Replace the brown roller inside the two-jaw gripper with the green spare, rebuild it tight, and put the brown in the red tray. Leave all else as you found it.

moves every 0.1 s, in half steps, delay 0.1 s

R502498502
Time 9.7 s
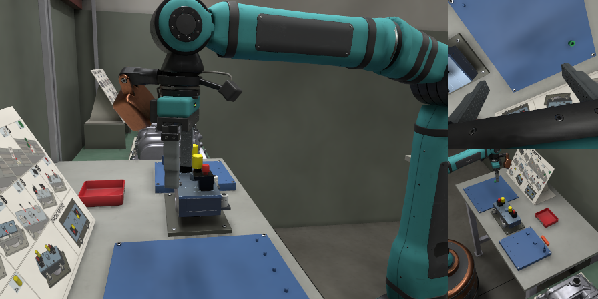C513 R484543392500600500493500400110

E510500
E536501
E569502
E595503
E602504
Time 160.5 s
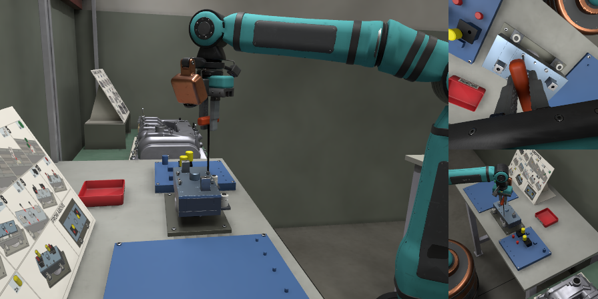C513 R492537468500600500572500430017

R503496500500634500500
R503496499500634500500
R503496499500634500500
R502498500500634500500
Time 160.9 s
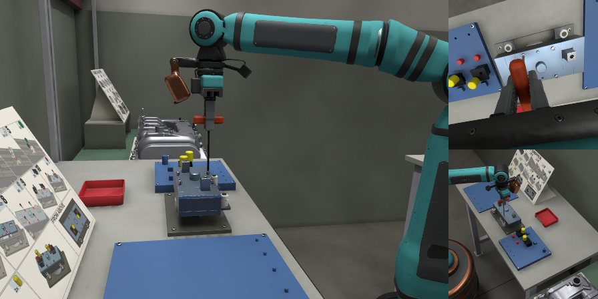C513 R492537468500600500498500400017

R502498500500634500500
R502498500500634500500
R502498499502634499500
R503498498502634499500
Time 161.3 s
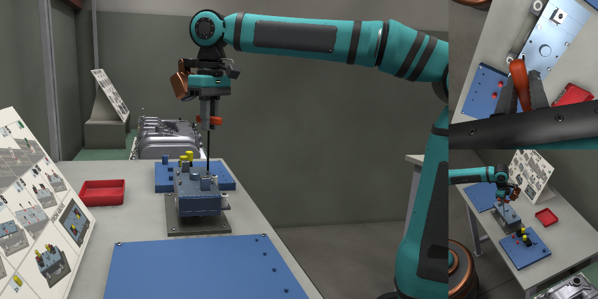C513 R492537468500600500425500434017

R503498500500634500500
R503498499500634500500
R503496499500634500500
R502498498500634500500
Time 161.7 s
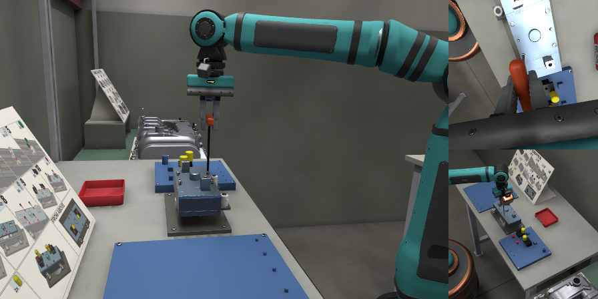C513 R492537468500600500402500520017

R502498498500636500500
R504498499500636500500
R503498498500628500500
R501500499500588500500
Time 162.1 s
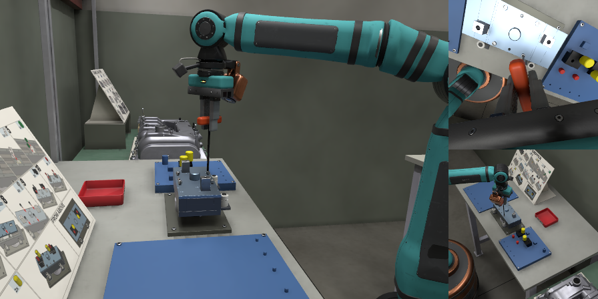C513 R492537468500600500440500580017

R501502498500544500500
R501504498
R503506499
hold
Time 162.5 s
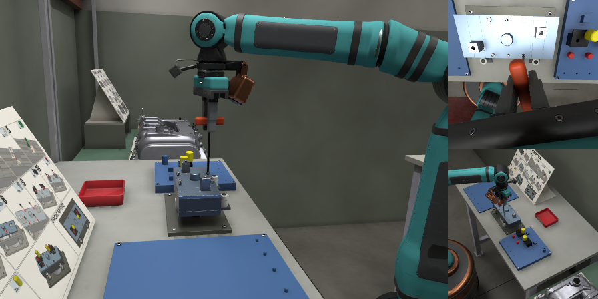C513 R492538468500600500457500590017

hold
hold
R502498501500456500500
R502498501500410500500
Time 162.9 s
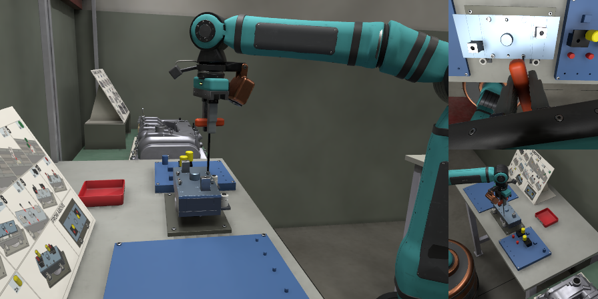C513 R492538468500600500452500588017

R502498501500374500500
R503498500502366501500
R502498499501366502500
R502498499501366502500
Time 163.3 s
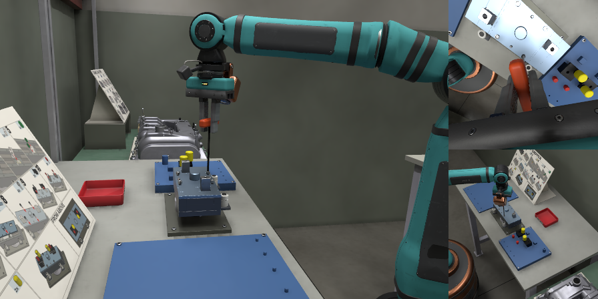C513 R492538468500600500404500527017

R502498499500366500500
R502498500500366500500
R502498500500366500500
R502498501500366500500
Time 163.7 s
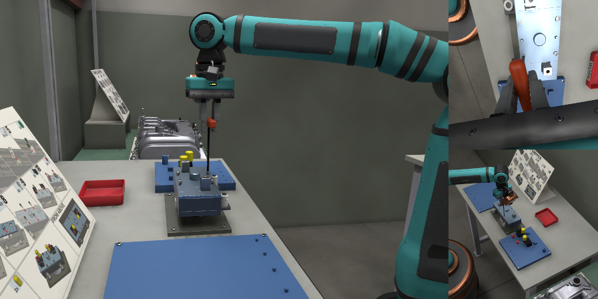C513 R492538468500600500415500448017

R501498498500364500500
R501498499500364500500
R502498499500366500500
R502498499500366500500
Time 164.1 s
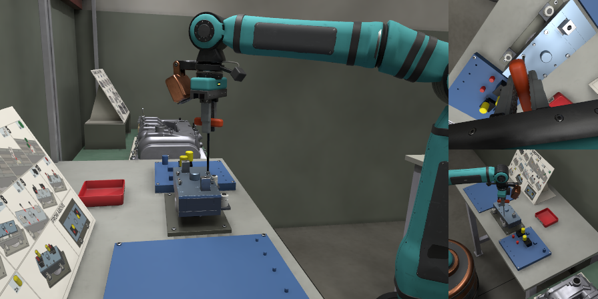C513 R492538468500600500481500402017

R502498500500366500500
R502498500500366500500
R502498500500366500500
R503498499500366500500
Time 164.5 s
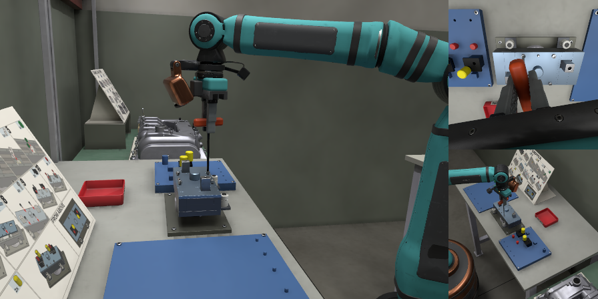C513 R492538468500600500567500426017

R503498500500366500500
R501498499500366500500
R502498499500366500500
R502498499502364499500
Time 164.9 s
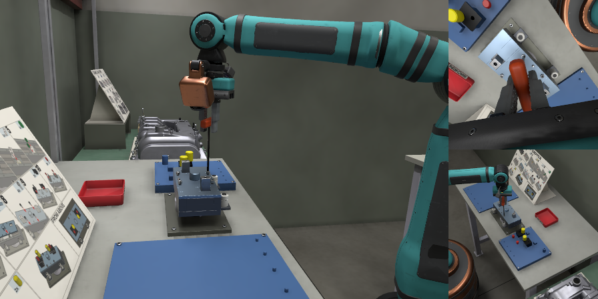C513 R492538468500600500599500489017

R504498500500364500500
R502498500500366500500
R503498499500366500500
R503498499503374499500
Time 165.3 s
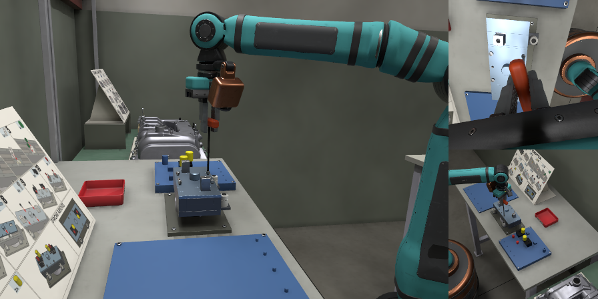C513 R492538468500600499576501565017

R503498500503412500500
R503498500500456500500
R503498501500488500500
R502498499
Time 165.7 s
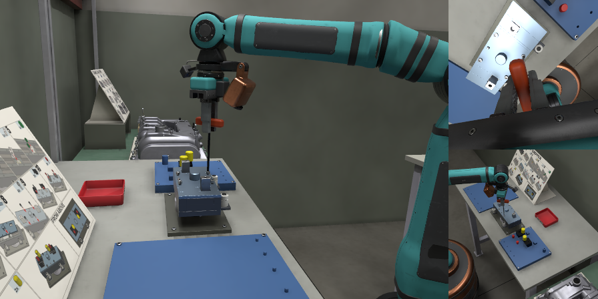C513 R492538468500600499545501589017

hold
R502496499
R500482504
R496464511500504500500
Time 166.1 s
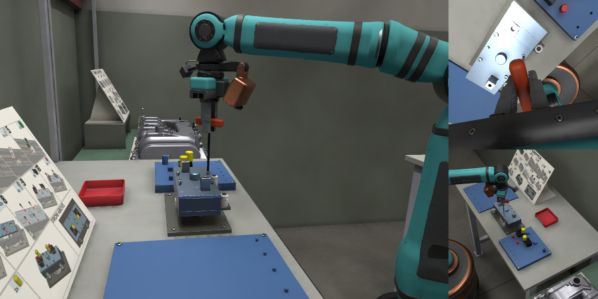C513 R492538468500600500545500590017

R483452538501512502500
R467458564500522500500
R452472593500532500500
R441484610502538499500
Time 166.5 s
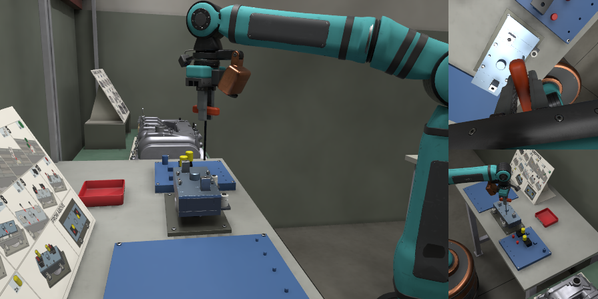C513 R487530477500600499554501584017

R438494618502542499500
R439498620503542500500
R439502620501542502500
R440504619501540501500
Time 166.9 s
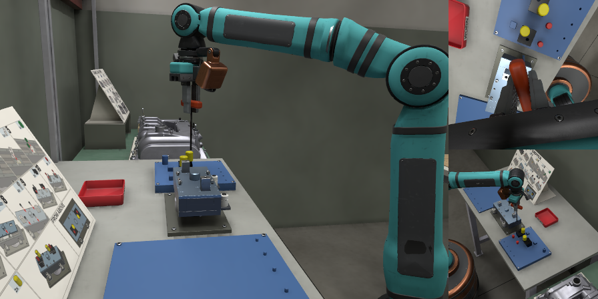C513 R476530498500600500574500567017

R439510620501540501500
R438514619502540501500
R438520618502542501500
R438524615502542501500
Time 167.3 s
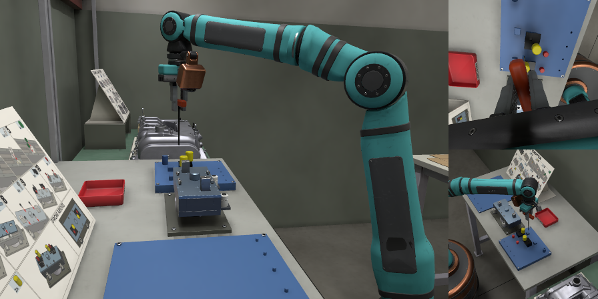C513 R465532520500600500588500547017

R442528614500540500500
R443532608502538501500
R454534589502530501500
R468534563502522501500
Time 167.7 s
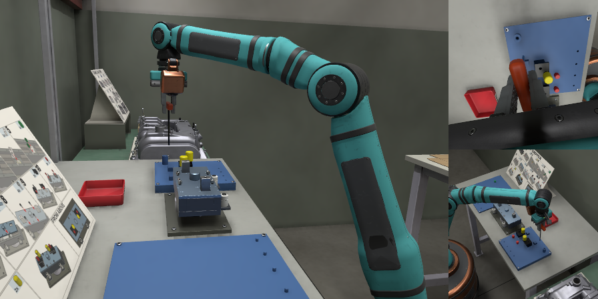C513 R454539540500600500597500525017

R486520531
R495508511
hold
hold
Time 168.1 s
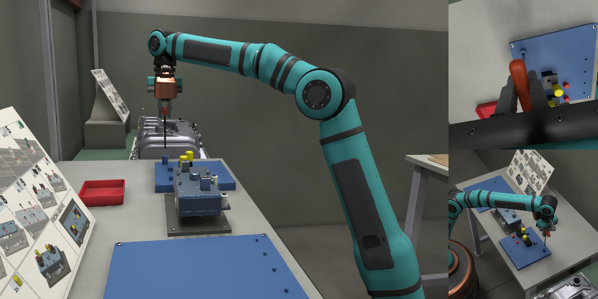C513 R452542544500600500598500520017

R501514496
R501530494
R501538494
R501534494
R503534496
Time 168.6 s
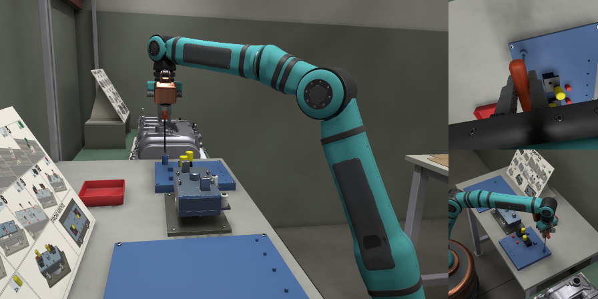C513 R452548544500600500598500520017

R502536498
R502546498
R502550498
R500546498
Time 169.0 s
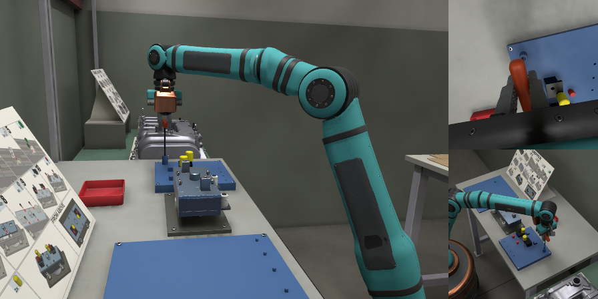C513 R452555544500600500598500520017

R502534498
R502516498
R502506498
hold
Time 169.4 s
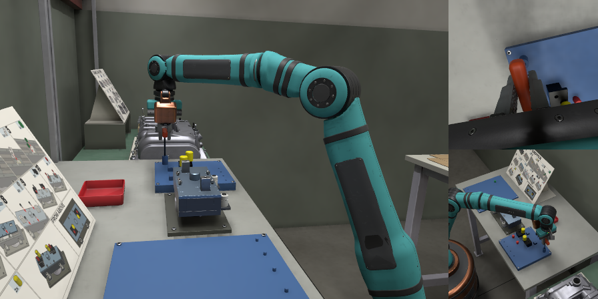C513 R452561544500600500598500520017

R500498498500502500500
hold
hold
R502498498500500500519
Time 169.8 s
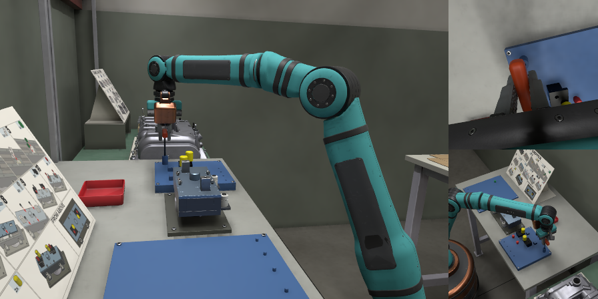C513 R452561544500600500598500520017

hold
hold
hold
hold
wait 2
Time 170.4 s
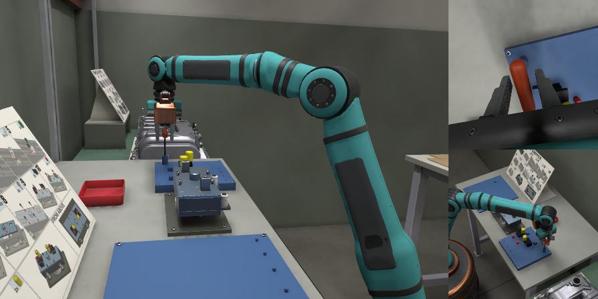C513 R452561544500600500598500520036

R501496496
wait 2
R503470496
R503444496
R505418495500506500500
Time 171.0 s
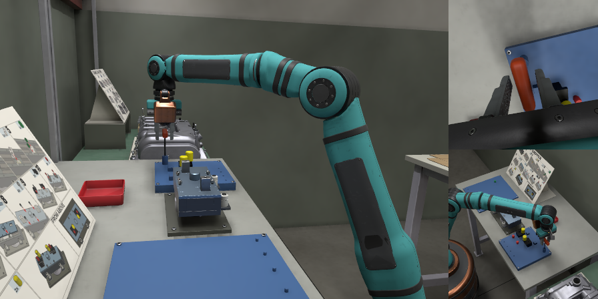C513 R452557543500600500598500520036

R506412489500518500500
R515424474500546500500
R523444457500578500482
R532468441500606500500
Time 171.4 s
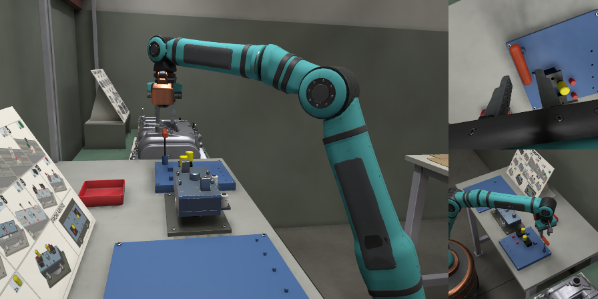C513 R454543539500600500599500488019

R535484433502620502500
R539496432500626502500
R538498432500626500500
R539500433500626500500
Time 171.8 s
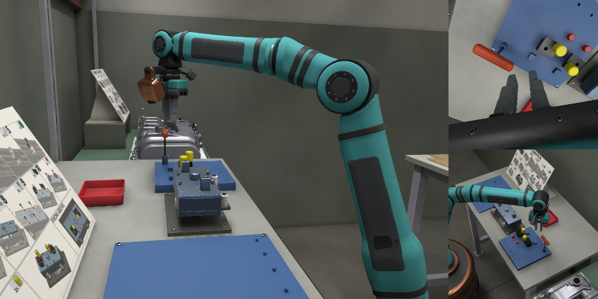C513 R460543528500600500570500429018

R535502433500624500500
R537504433500624500500
R537504431499624502500
R537506432500624502500
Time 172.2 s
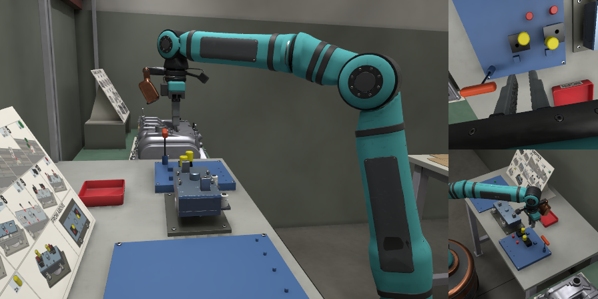C513 R467544515500600500492500400018

R537504433500624502500
R537506433500624500500
R536508433500626500500
R538506432500626500500
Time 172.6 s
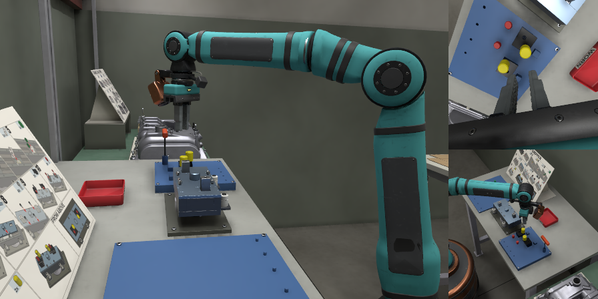C513 R472545505500600500432500427018

R536506433500624500500
R536506433500624500500
R536506433500624500500
R535506433500624500500
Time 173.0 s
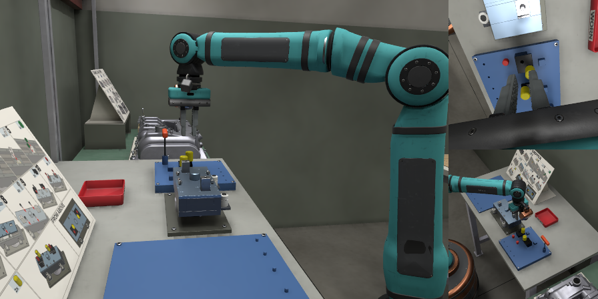C513 R479547492500600500400500504018

R538506434500624500500
R537508434498624500500
R536508433498626501500
R537508433498626501500
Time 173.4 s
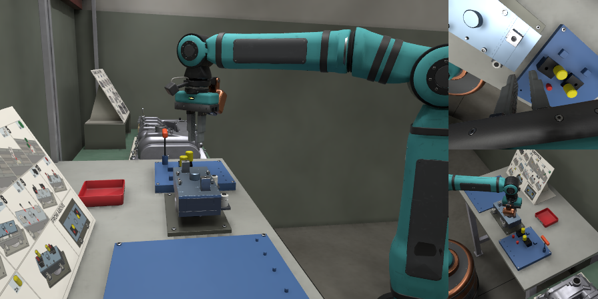C513 R485549481499600500431499572018

R536510435500624500500
R535516436500620500500
R532524442498608499500
R525534457498580499500
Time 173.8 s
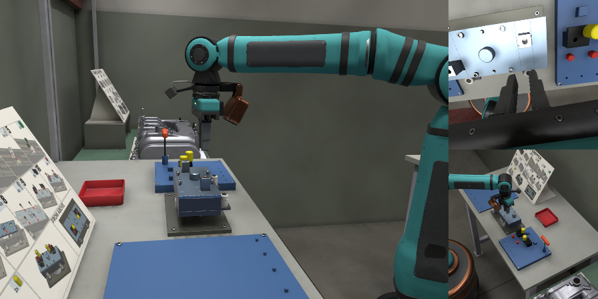C513 R490552471500600501488499599018

R517540474498550500500
R508530488498524500500
hold
hold
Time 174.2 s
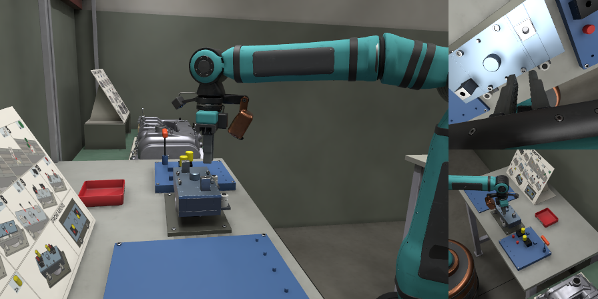C513 R492557468500600500511500599018

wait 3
R502498500
hold
hold
R502516500
R502532500
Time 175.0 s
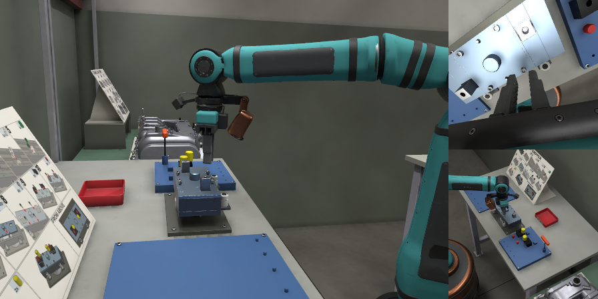C513 R492559468500600500511500599018

R502540500
R502534500
R502518500
hold
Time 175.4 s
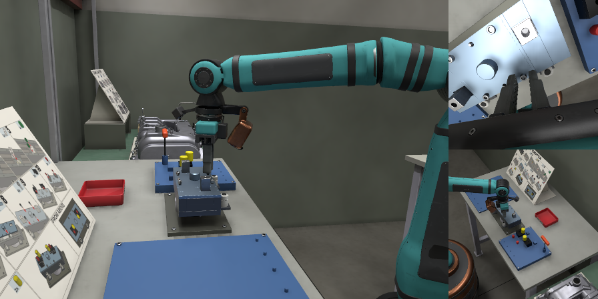C513 R492564468500600500511500599018

hold
R502498498500500500482
hold
hold
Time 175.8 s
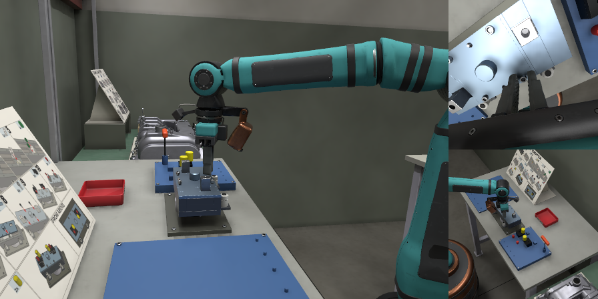C513 R492565468500600500511500599008

hold
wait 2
R502498498500456500500
R502498498500410500500
R502498498500376500500
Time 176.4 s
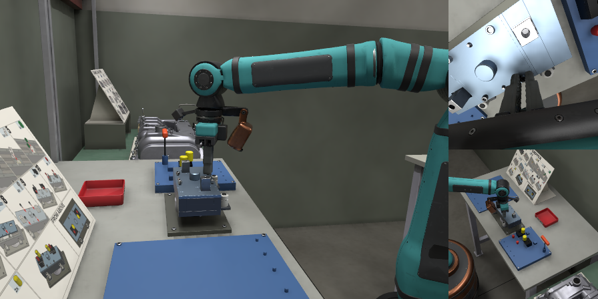C513 R492565468500600500489500599008

R502498498500368500500
R501498498500368500500
R501498498500368500500
R501498498500368500500
